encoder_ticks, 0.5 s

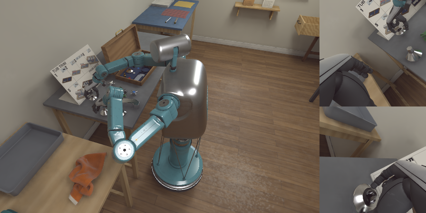R joints 93 12 -85 60 66 -54 25, 685 -28 875, 1 0 -100, 89 46 1, 36, tips 15 11 125, 16 81 126, 6 43 67. L joints 82 64 -45 136 74 -93 51, 442 239 1023, 0 0 -100, -98 21 0, 96, tips 15 12 123, 21 -106 124, 4 -106 125. Torso joints 227. Base. Camera -1 936 1824, 13 -71 -69, -98 -20 1
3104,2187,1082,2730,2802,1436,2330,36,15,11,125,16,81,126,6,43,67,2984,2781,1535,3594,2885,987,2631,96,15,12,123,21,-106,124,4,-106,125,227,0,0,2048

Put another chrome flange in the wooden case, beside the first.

3096,2453,1099,3011,2818,1408,2334,21,16,25,124,16,67,124,6,43,63,2985,2780,1535,3594,2885,986,2631,96,15,12,123,21,-106,124,4,-106,125,226,0,0,2048
